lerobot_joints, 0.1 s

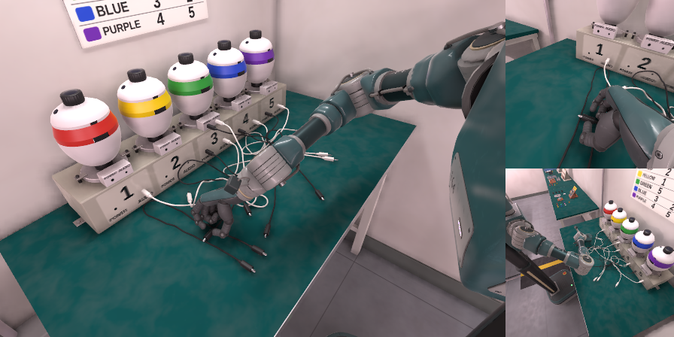R joints 50 46 -84 113 -163 52 -77, 503 -23 14, 6 46 -88, 99 -14 0, 11, tips 18 28 106, 18 66 108, 6 43 74, -10 41 66, -21 39 59. Torso joints 703. Base. Camera 221 305 538, 34 -70 -62, -91 -41 -3
{"j1.pos": 50.1, "j2.pos": 46.0, "j3.pos": -83.5, "j4.pos": 113.4, "j5.pos": -163.4, "j6.pos": 52.3, "j7.pos": -77.4, "grip.pos": 12, "thumb_x.pos": 17.7, "thumb_y.pos": 28.0, "thumb_z.pos": 106.2, "index_x.pos": 17.6, "index_y.pos": 65.5, "index_z.pos": 107.6, "middle_x.pos": 6.4, "middle_y.pos": 43.2, "middle_z.pos": 74.0, "ring_x.pos": -10.1, "ring_y.pos": 40.7, "ring_z.pos": 65.8, "little_x.pos": -21.3, "little_y.pos": 39.4, "little_z.pos": 59.3, "t1.pos": 703.4, "forward.pos": 0.0, "left.pos": 0.0, "turn_left.pos": 0.0}

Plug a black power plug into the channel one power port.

{"j1.pos": 33.6, "j2.pos": 42.1, "j3.pos": -64.4, "j4.pos": 111.9, "j5.pos": -163.8, "j6.pos": 54.9, "j7.pos": -91.5, "grip.pos": 11, "thumb_x.pos": 17.7, "thumb_y.pos": 29.1, "thumb_z.pos": 106.2, "index_x.pos": 17.6, "index_y.pos": 63.4, "index_z.pos": 107.6, "middle_x.pos": 6.4, "middle_y.pos": 43.2, "middle_z.pos": 74.1, "ring_x.pos": -10.2, "ring_y.pos": 40.7, "ring_z.pos": 65.9, "little_x.pos": -21.0, "little_y.pos": 39.5, "little_z.pos": 59.3, "t1.pos": 704.2, "forward.pos": -0.2, "left.pos": 0.0, "turn_left.pos": 0.0}
